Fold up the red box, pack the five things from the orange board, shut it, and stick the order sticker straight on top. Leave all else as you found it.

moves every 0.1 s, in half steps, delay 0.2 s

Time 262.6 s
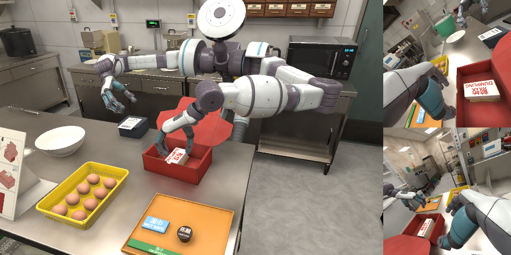C529 R424610504575559470461503408072t522512653i530605654m505604655e383604657 L483628434500600501600500504062t521483653i530400654m506401655e619587459

L508502412498458501500e493486499
L510504413498460501500e493486499
L510504413498460501500e488488498
L510508413497460499500e483494496
L508512412497460499500e476494495
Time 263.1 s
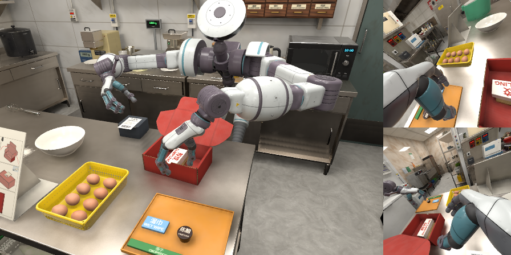C529 R424610504575559470461503408072t522512653i530605654m505604655e383604657 L486628411500600501592500539062t521483653i530400654m506401655e618584459

L508520412497460499500e474496496
L510518411497460499500e467494495
L510524413497460499500e465498495
L508530414497458499500e458504494
L508532412496458500500e456506495
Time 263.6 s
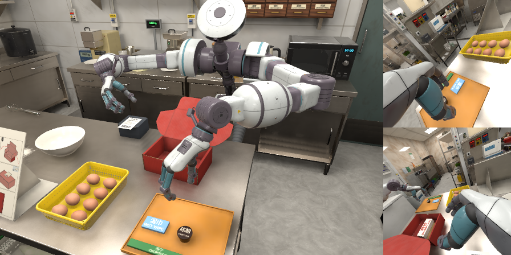C529 R424610504575559470461503408072t522512653i530605654m505604655e383604656 L488631389500600502573499568062t521483654i530400654m506401655e611583458

L508534418497462499500e452508495
L506522447497476499500
L502510480
hold
hold
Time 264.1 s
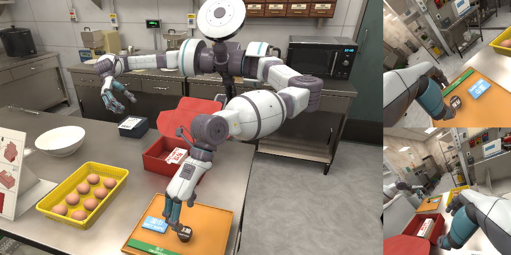C529 R423610504575559470461503408072t522512653i530605654m505604655e383604657 L490638371500600501550499586062t521483654i530400654m506401655e601584457

L499538498
L498572494
L499590494e496538500
L499574494e496528500
L501556497
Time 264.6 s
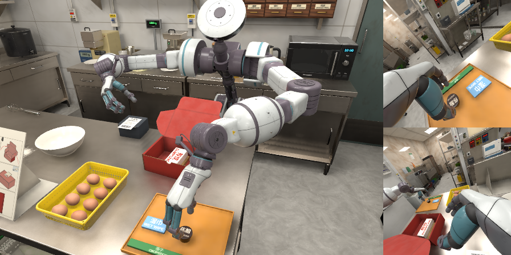C529 R424610504575559470461503408072t522512653i530605654m505604655e383604657 L490647370500600500550500586062t521483654i530401654m506401655e600588457

L501542502
L501522502
hold
L500500500
Lt500499500i500502500m500502500
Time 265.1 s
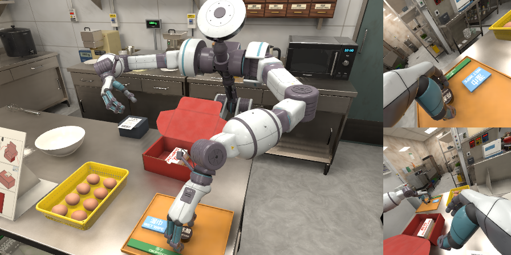C529 R424610504575559470461503408072t522512653i530605654m505604655e383604657 L490658370500600500550500586062t521483654i530401654m506401655e599594457

Lt500495500i500505500m500505500
Lt500492500i500508500m500509500
Lt500489500i500510500m500511500
Lt500489500i500511500m500511500
Lt500490500i500511500m500511500
Lt500499500i500504500m500502500
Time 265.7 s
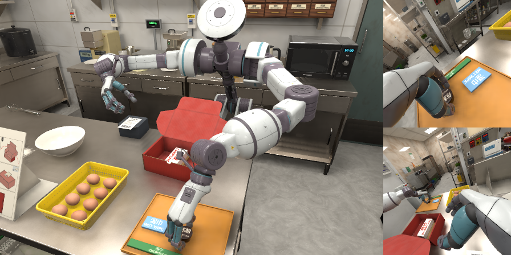C529 R424610504575559470461503408072t522512653i530605654m505604655e383604657 L490658370500600500550500586044t522474654i530410654m506411655e599594457

Lt500498499i500500499m500501499
Lt500491498i500502499m500501499
Lt501485496i500506498m500504498
Li499508499
Lt501487497i499509498m501507498
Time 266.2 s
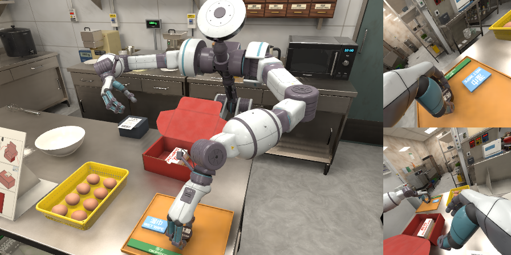C529 R424610504575559470461503408072t522512653i530605654m505604655e383604657 L490658370500600500550500586038t522472653i530414654m506414655e599594457

hold
Lt500491499i500508499m501506499
Lt500493499i500506499m500505499
L500498500t500492499
L500482500i500505499
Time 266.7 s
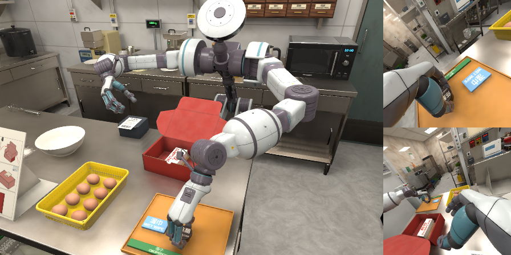C529 R424610504575559470461503408072t522512653i530605654m505604655e383604657 L490658370500600500550500586035t522470653i530415654m506415655e599594457

L500462500
L500434500
L499416509e510456502
L502412536500502500500t500490498e528450503
L504424566500504500500e546456506
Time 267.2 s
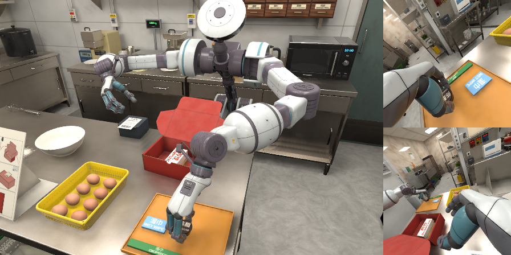C529 R424610504575559470461503408072t522512653i530605654m505604655e383604657 L490651370500600500550500586035t522470653i530416654m506415655e600591457

L507444591500504500500t500489498e555470507
L507454602502506499500t500488497i499507498e556474509
L506466609502506499500t500486497m501505498e554482509
L504472611502506499500e550482511
L506484615502506499500i500508498m500506498e546488511
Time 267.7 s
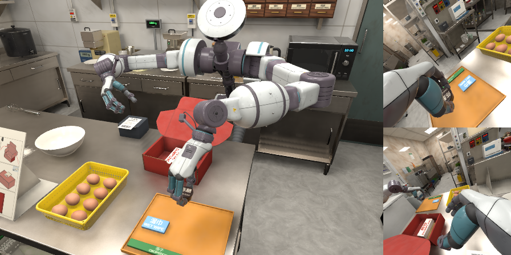C529 R424610504575559470461503408072t522512653i530605654m505604655e383604657 L491633387500600499553501585034t522470653i530416654m506415655e611581458

L506490615503508501500m500506498e542490510
L507500617504508498500e534492509
L506500615504508498500e530490509
L506500615504506498500e527494508
L505500618502506499500e525496507
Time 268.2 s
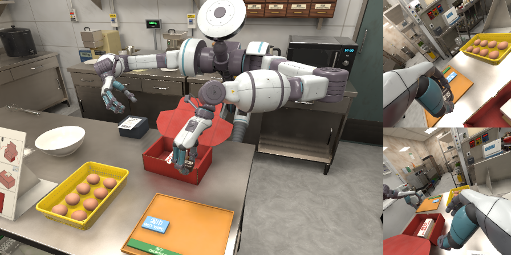C529 R424610504575559470461503408072t522512653i530605654m505604655e383604657 L493629418500600499558501581034t522470653i530416654m505415654e623578461

L507500617502506499500e518496505
L505504613502506499500e512498503
L504528596504506498500e504508500
L503554577504506498500e499520498
L502580545e498536496
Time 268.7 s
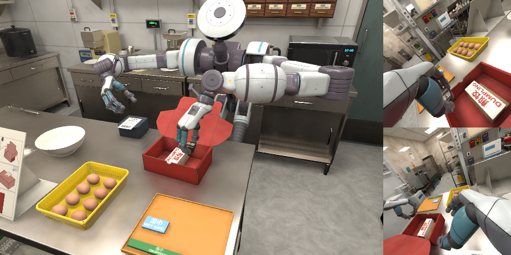C529 R424610504575559470461503408072t522512653i530605654m505604655e383604656 L495630447499600499562501578034t522470653i530416654m505415654e629577463

L501590517t500492499i499505499m501504499e498542496
L501596502t500491499m501505499e498546496
L500586500e495542498
L501570502t500491498e497538499
L500550500t500490498i500505499e497524499
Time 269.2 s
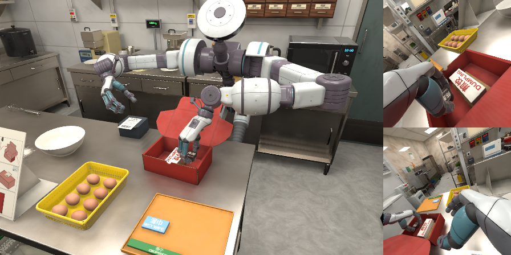C529 R424610504575559470461503408072t522512653i530605654m505604655e383604657 L495650455500600500564500577035t521470653i530416654m506415655e628585462

L500526500e500514500
L500510500e500506500
hold
hold
L500500500
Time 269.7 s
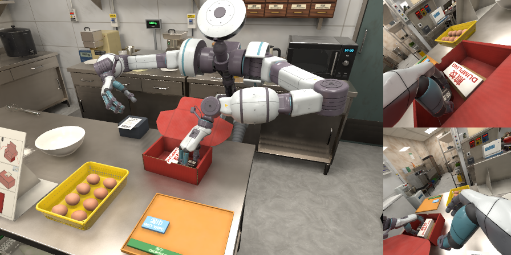C529 R424610504575559470461503408072t522512653i530605654m505604655e383604657 L495659455500600500564500577035t521470653i530416654m506415655e628591462

L500504500t500493499i500504500m500504499
Lt500498500i500501500m500501500
Lt500501500i500500499m500499500
Li500499500
Li500499500m500499500
Lt500501500i500499500m500499500
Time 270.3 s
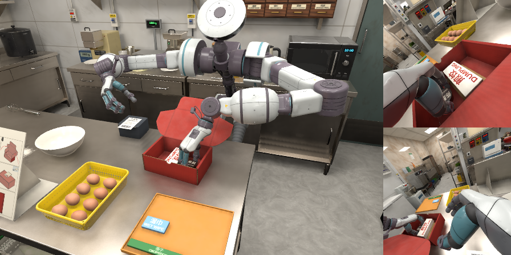C529 R424610504575559470461503408072t522512653i530605654m505604655e383604657 L495660455500600500564500577036t521471653i530415655m506415655e628591462

Lt500503500i500497500m500497500
Lt500507500i500493500m500491500
Lt500508499i500491500m500490499
Lt500506500m500493499
hold
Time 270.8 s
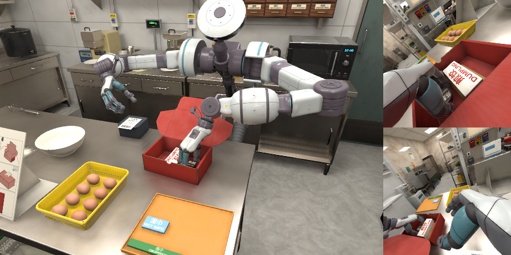C529 R424610504575559470461503408072t522512653i530605654m505604655e383604657 L495660455500600500564500577044t521475653i530411654m506410655e628591462

hold
L500494500
L500458500
L500420500e505458502
L500396500e503444503
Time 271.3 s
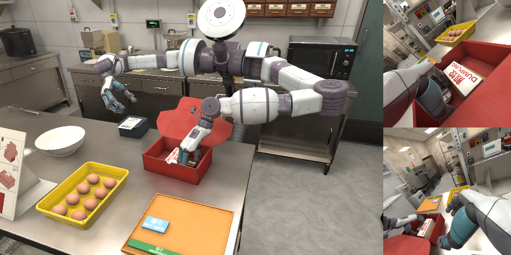C529 R424610504575559470461503408072t522512653i530605654m505604655e383604657 L496659455500600501564500577057t521481653i530404654m506403654e628591462

L498394501e503444503
L500398500e500446504
L499404498
L499438498
L500476500
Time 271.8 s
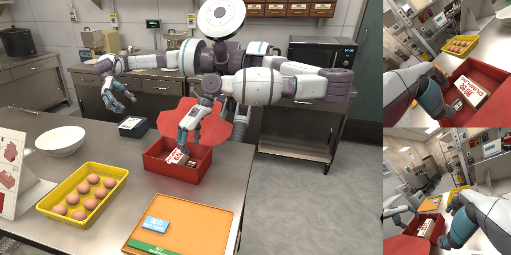C529 R424610504575559470461503408072t522512653i530605654m505604655e383604657 L495633455500600500564500577057t521481653i530404654m506403654e629579463

hold
hold
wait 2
Li499498501m500501500
Lt500508501i498490502m500512496
Lt500519501i495480501m501534474
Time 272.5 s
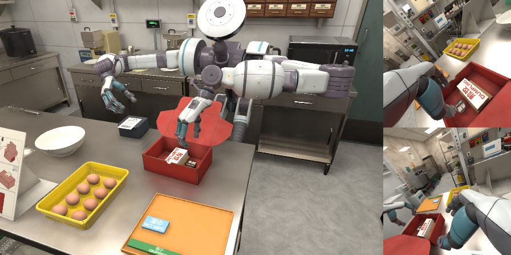C529 R424610504575559470461503408072t522512653i530605654m505604655e383603657 L496628455500600500564500577057t521481653i530404654m506403654e629575463

Lt501524500i493472498m502537456
Lt501524498i494480498m502527449
Lt500517497i496487497m501509469
Li498495498m501504486
Li499497499m501501493
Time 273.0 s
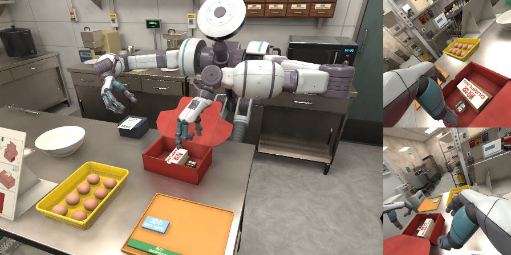C529 R424610504575559470461503408072t522512653i530605654m505604655e383603657 L496628455500600500564500577075t522504654i523376654m508443611e629575463

hold
L495500489500498500500t500492502i500509502m500500496
L483500455500494500500t500488502i500512502
L471502423500490500500t500486501i500510501e467502490
L466502406500486500500t500488500i500507500e460500489
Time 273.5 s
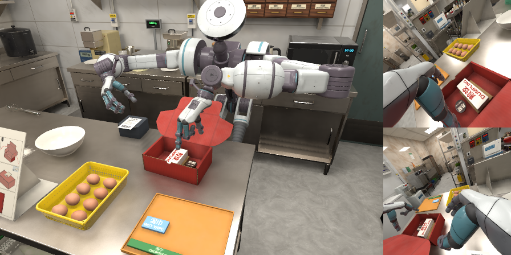C529 R424610504575559470461503408072t522512653i530605654m505604655e383603657 L495628454500600500563500577084t521513652i521372653m509445594e629575463

L465502404498486501500t500490500i500508500e458496490
L463496405498486501500t500490500i500510500
L466500406498486501500t500491498i500511499
L466500406498486501500t501490492i500511493e452506490
L465502404498488501500t501491490i500507494e449500492
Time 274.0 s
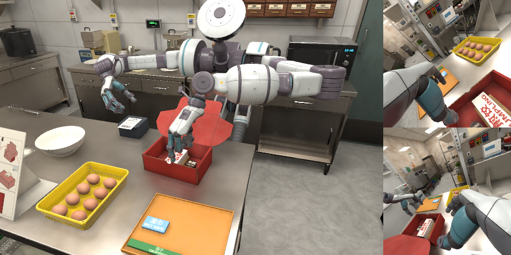C529 R424610504575559470461503408072t522512653i530605654m505604655e383604656 L487628432500600501555499584056t522493653i522389655m508446593e618575460

L465506404498488501500t500497494i501505492e447502493
L466510406496486502500t500500497i501502494e442510492
L465518408496486502500t500499497i501503494e440516493
L465522408496486502500t501496492i501503493e437516495
L468534411498488501500t500499498i500499500e430518495
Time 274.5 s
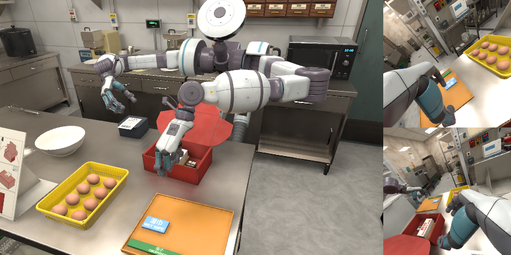C529 R424610504575559470461503408072t522512653i530605654m505604655e383604656 L478630408500600502544498590039t522483645i522402645m508446593e604577458

L469542413497488499500i500498502e432524499
L468546416496488500500i499498503e428528500
L473546427496488502500e435528502
L484526457
L495506485
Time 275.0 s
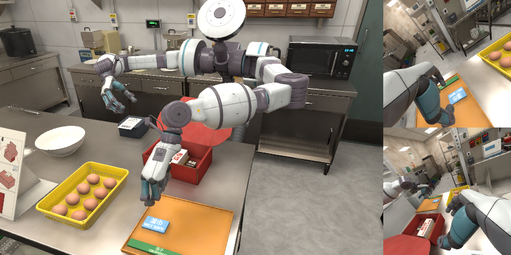C529 R424610504575559470461503408072t522512653i530605654m505604655e383604656 L470638386500600502534498594037t522482642i523402643m508446593e586582457

hold
hold
L498536501
L497572499500502500500
L497588499e498540501
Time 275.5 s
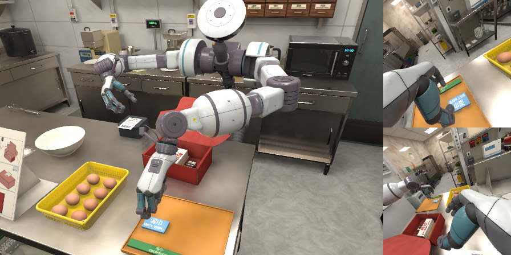C529 R424610504575559470461503408072t522512653i530605654m505604655e383604656 L468641380499600501532500595037t523481642i523402643m508446593e581584457

L499572498e498530501
L501554502e498524501
L502544504t501498497i501502497e498522501
L500526500t500498500i500502500
L500518500t500495499i500504499m500500497
